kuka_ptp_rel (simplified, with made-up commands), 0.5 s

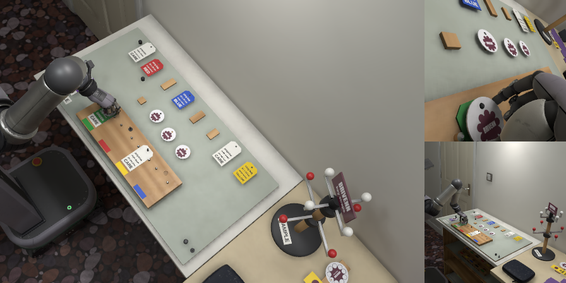R joints 141 15 31 133 90 68 -23, 386 -144 48, 2 -4 -100, 44 -90 4, 36, tips 12 6 104, 12 71 105, 5 37 60, -8 34 53. Torso joints 706. Base. Camera 117 -827 1314, 35 26 -90, 76 -64 11

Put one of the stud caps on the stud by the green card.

PTP_REL {A1 2.75, A2 0.84, A3 2.18, A4 -2.23, A5 6.48, A6 2.91, A7 -3.18}
GRIP(41.9)
SET_thumb({thumb_x -0.1, thumb_y -2.7, thumb_z 0.0})
SET_index({index_x 0.0, index_y 4.1, index_z 0.0})
SET_middle({middle_x 0.0, middle_y 0.0, middle_z 1.6})
SET_ring({ring_x 0.0, ring_y 0.0, ring_z 2.1})
